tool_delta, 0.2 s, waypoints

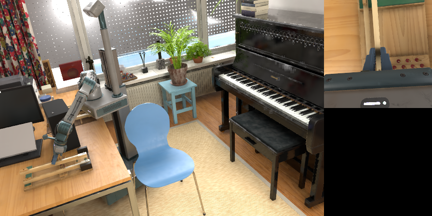R -754 937 1351, -48 86 -19, -36 0 93, 10. Base. Camera 1039, -5 44 90, 99 12 0

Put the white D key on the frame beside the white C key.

R495502503500500500490
